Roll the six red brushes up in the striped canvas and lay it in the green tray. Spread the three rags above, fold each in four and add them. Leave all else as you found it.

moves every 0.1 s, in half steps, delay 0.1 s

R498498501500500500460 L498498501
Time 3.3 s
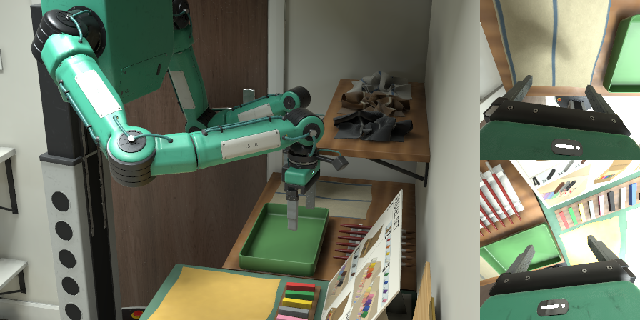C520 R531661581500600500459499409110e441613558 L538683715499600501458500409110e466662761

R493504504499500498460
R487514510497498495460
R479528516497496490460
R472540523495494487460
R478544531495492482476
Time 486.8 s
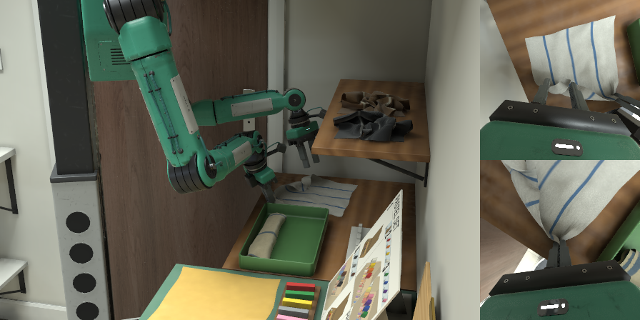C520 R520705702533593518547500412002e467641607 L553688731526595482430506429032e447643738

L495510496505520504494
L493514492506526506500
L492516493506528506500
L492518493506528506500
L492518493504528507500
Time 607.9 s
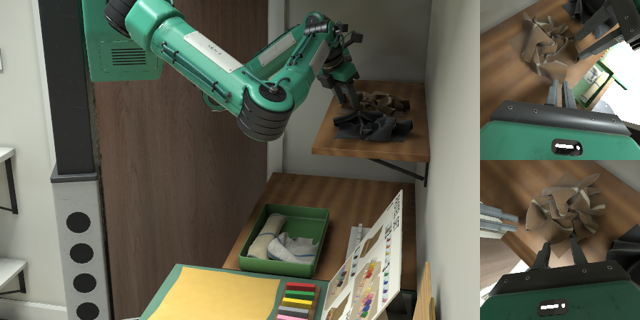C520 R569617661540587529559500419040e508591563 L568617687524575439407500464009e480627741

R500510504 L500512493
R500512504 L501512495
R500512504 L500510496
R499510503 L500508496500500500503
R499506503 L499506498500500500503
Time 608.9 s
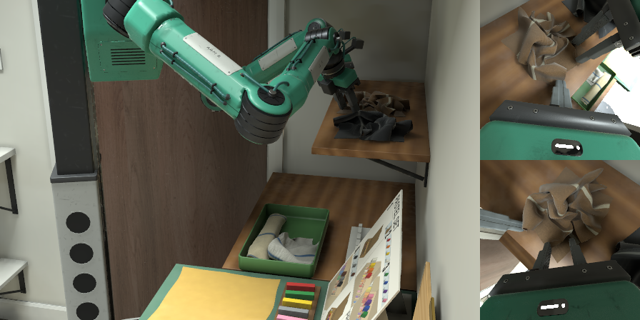C520 R569620662541586530559500419037e507593564 L569621684524576439407500464000e479627740

hold
hold
R499504503500500500497
hold
R498504501498500501497
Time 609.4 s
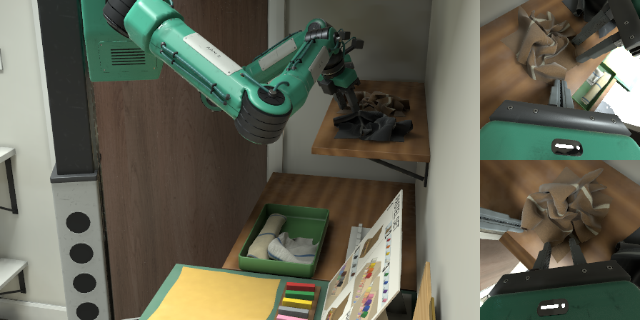C520 R569620662541586530559500419035e507593564 L569621684524576439407500464002e479627740

hold
R498504501501500502497
hold
R498504501500500500497
hold
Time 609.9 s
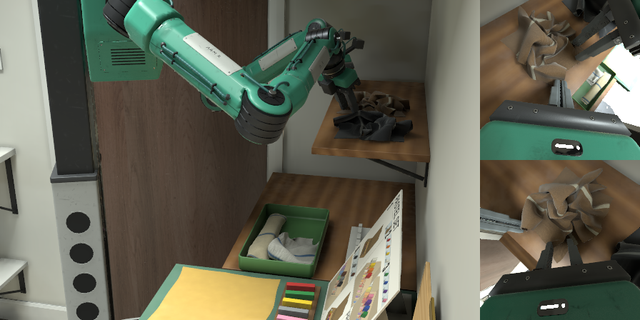C520 R569620662540586530559501419027e507593564 L569621684524576439407500464002e479627740

R497504502498500501497
hold
R498504504500500500497
hold
R498504501498500501497
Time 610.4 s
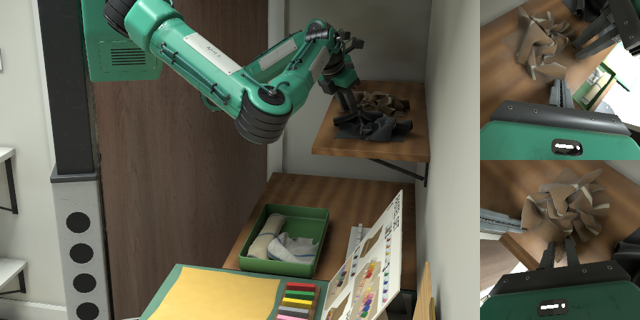C520 R569620662541586530559500419021e507593564 L569621684524576439407500464002e479627740

hold
R498504501501500502497
hold
R498504501500500500497
hold
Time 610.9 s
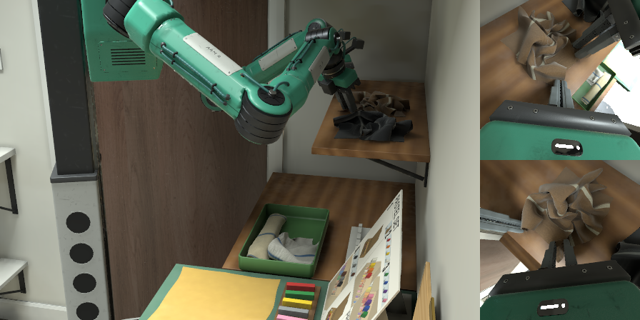C520 R569620662540586530559501419014e507593564 L569621684524576439407500464002e479627740

R497504502498500501497
hold
R498504501498500501497
hold
R498504501500500500497
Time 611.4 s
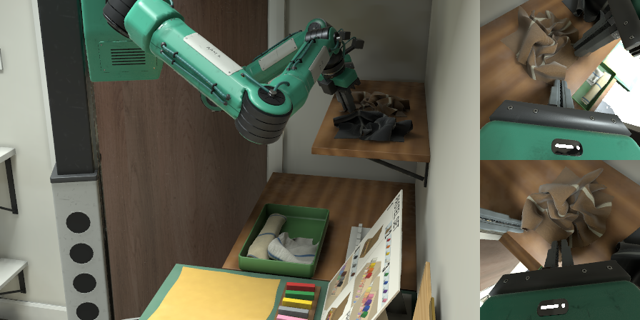C520 R569620662541587529559500419007e507593564 L569621684524576439407500464002e479627740

hold
hold
hold
hold
R498504501498500501497
hold
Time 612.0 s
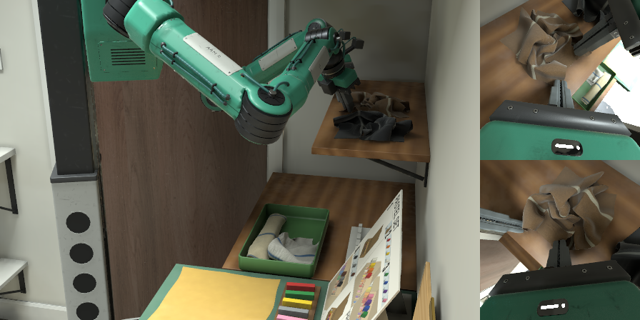C520 R569620662541586530559500419002e507593564 L569621684524576439407500464002e479627740

hold
R498504501500500500504
L499500503
L500500507
L503500514
L506500522
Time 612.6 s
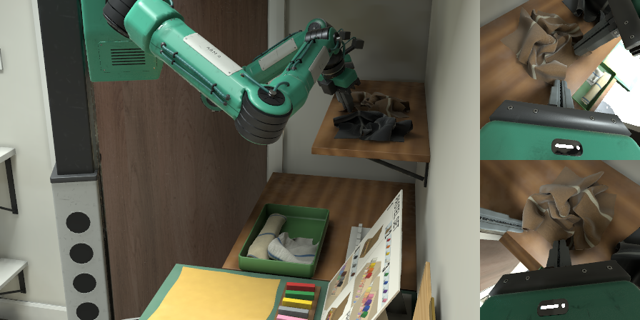C520 R569620662541586530559500419002e507593564 L569621685524576439407500464002e480627741

L506500527
L506500527
L506500527
L506500527
L506500527
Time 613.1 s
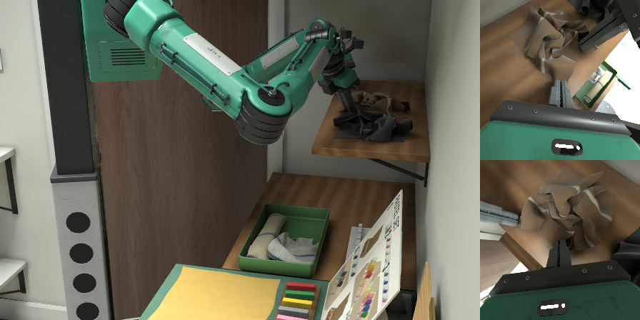C520 R569620662541586530559500419002e507593564 L571621691524575439407500464002e480627744

L506500527
L507500524
L505500520
L502500512
L500500507
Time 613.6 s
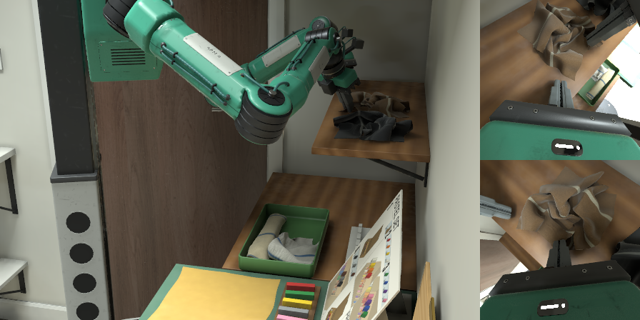C520 R569620662541586530559500419002e507593564 L573621695524576439407500464002e481626746

hold
hold
L493488504500494500500
L490478503502488499500e496502489
L488470502502486499500
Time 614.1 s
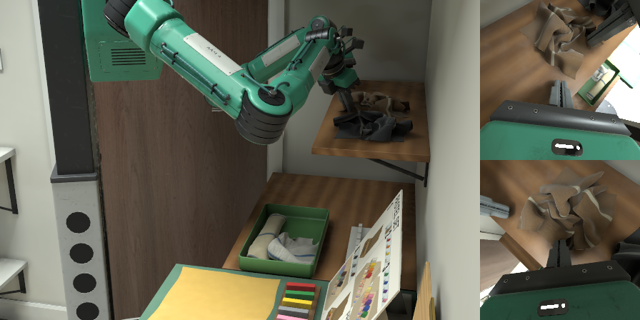C520 R569620662541586530559500419002e507593564 L572619696527576440408501460002e480626746

L488470502501486502500
L489470501501486502500
L489472501500486500500
L491482500
hold
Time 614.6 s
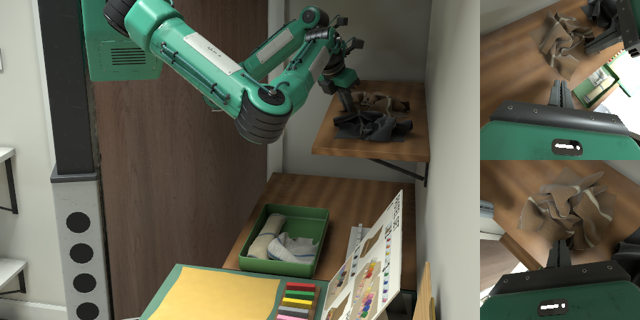C520 R569620662541586530559500419002e507593564 L570613696533576444414501450002e480627744

hold
L499498503
hold
hold
L498498501500500500536
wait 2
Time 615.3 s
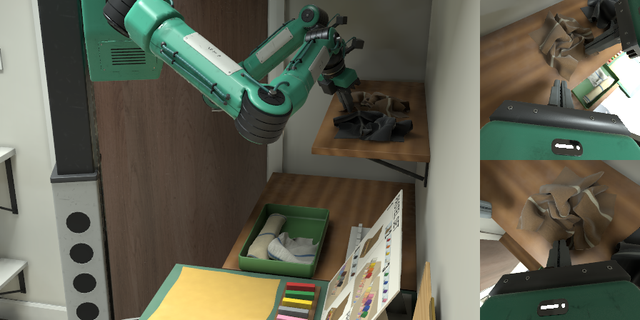C520 R569620662541586530559500419002e507593564 L570613696533576444414500450021e480627744

hold
hold
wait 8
R496502500500494500500 L499500494503494501497
R496502500500486500500 L503500485504488502497
R495500499502480499500 L506500474504480502500
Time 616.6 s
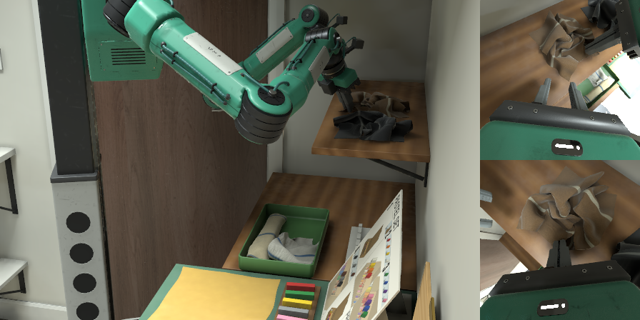C520 R569620662540586531561500421002e507592563 L570613695534577446415501447035e480626742

R493498495503474498500 L507500468505476504500
R493496495502470496500 L506502467506476503500
R493494495502470496500 L506506471506478503500
R492492498504470495500 L507514480
R494492497504472495500 L506520490
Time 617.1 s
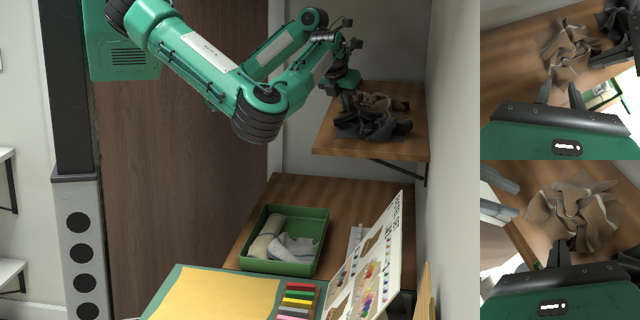C520 R568620661533584542578500438002e504590558 L572614687541581457427501432035e481626735

R495494499503478498500 L502522496
R494494501502486499500 L501520497
L500518500
R497498502 L498516501
R498498501500498500500 L497512502
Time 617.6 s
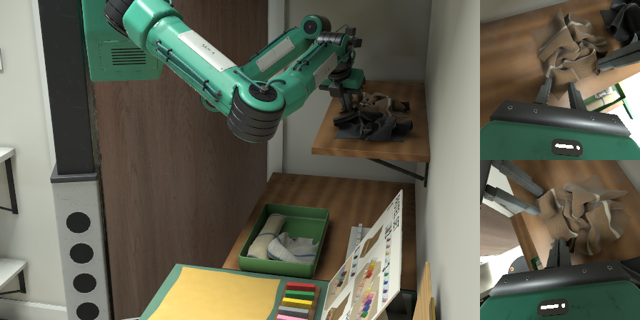C520 R567619660528583548586500449002e503589556 L574620685541581458427501432035e479627735

L497508502
R497498502 L497504502
hold
hold
hold
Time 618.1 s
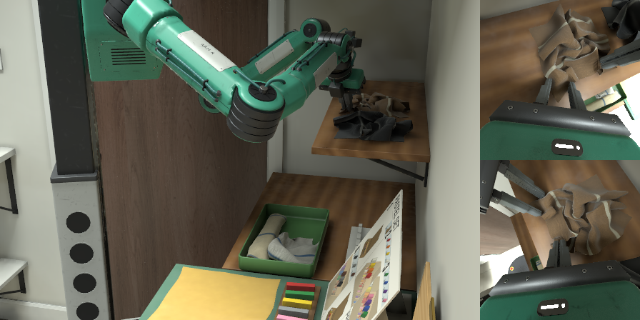C520 R567619660528583549587500450002e503589556 L574621685541580457427501432035e478628735

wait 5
L497504502501500502494
hold
L498504501500500500494
L499504503500500500494
hold
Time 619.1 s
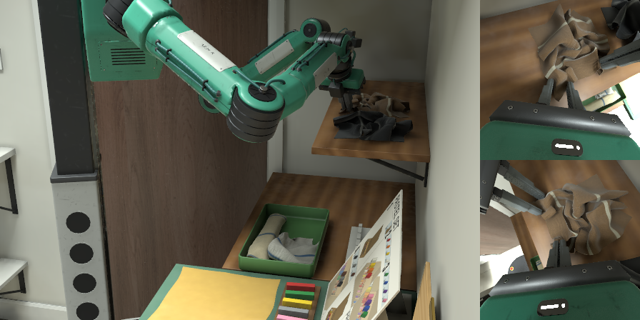C520 R567619660528583549587500450002e503589556 L573621685541580457427500432023e478628735

L500504504503500501494
hold
L498504504500498500494
hold
L498504504500500500496
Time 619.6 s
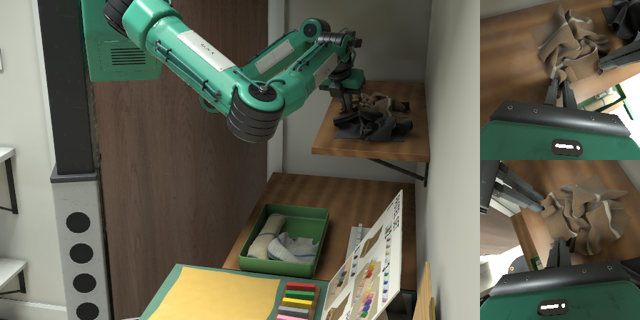C520 R567619660528583549587500450002e503589556 L574621685541580457427500431012e478628735

hold
L498504504503500501497
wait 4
L499504503500500500504
hold
hold
hold
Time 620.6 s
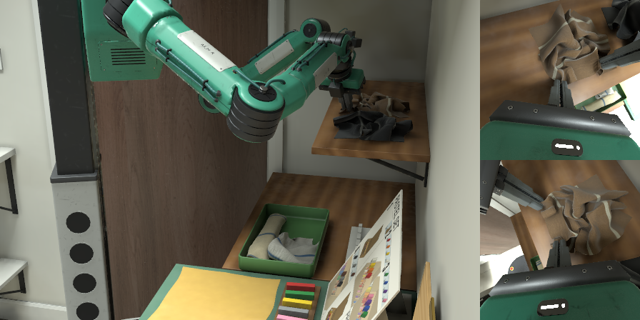C520 R567619660528583549587500450002e503589556 L574621685541580457427501432003e478628735

hold
R498490504500502500500 L498492508
R496478505500504500500 L496480514
R492464507500506500500 L496464521501500497500e510492501
R488454507499506498500 L492452526500500496500e514492504
R488452507499508498500 L490446527500500496500
R489452509500508500500 L491446528500500496500
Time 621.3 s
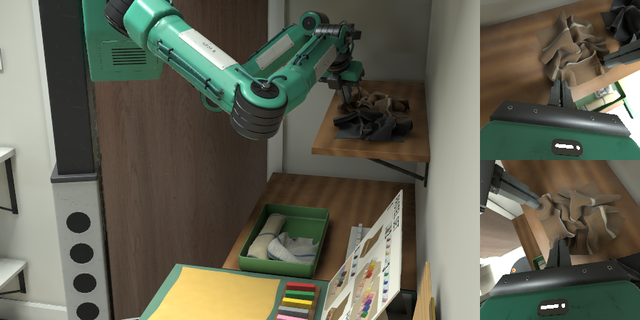C520 R566612661530583547584500446002e505587556 L573614689542580458427502431003e481626737

R489452513500508500500e518480508 L494448529
R488454516500508500500 L492450530500500496500
R488456519502510499500 L490452531499498494500
R485454522503510498500 L489452534500496491500
R484454528504512495500 L487454537500494491500
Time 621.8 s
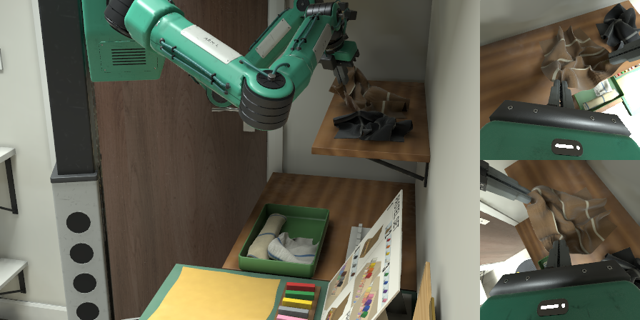C520 R564600664534582545579500439002e509583559 L571601697546578458428505431003e484624741

R485456530504512495500 L485454538500494491500
R486456531504512495500 L485456538497496490500
R484456532504512495500 L488456539499496489500
R484458532502512496500 L488458539500496491500
R484460532503512498500 L485458538500494491500e506494510
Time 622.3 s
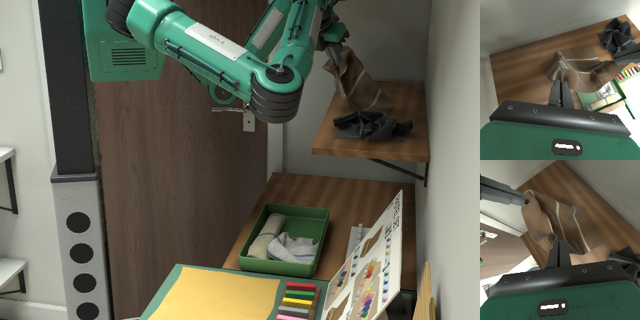C520 R560588671543579544572500431002e515581566 L569589706555573459432511428003e485622745

R480466534505514497500 L482462540499494489500
R476472539506514494500 L477470545499494489500
R471484542505514493500 L472486548500492491500
R468498544503516494500 L469500550501488495500
R466508545503516494500 L468510548501488495500
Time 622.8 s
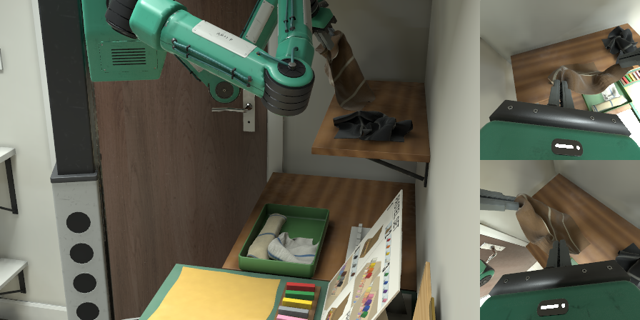C520 R555582681551575541563500422002e521582577 L563582718563568463438516423003e482625750

R465514543505514493500 L469514546503488494500
R466518540506514494500 L468518544504488495500
R466518538504512495500 L468516541502488496500
R471512530502510496500 L473512534502492496500
R481508523502508496500 L480510525501494497500e475514505
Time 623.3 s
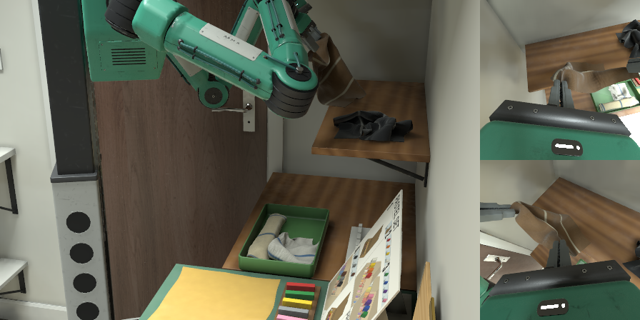C520 R547586691560571537553500415002e523587589 L556586729570566471447520418003e472631757

R488506511 L489506513
hold
L499498498502500499500
hold
hold
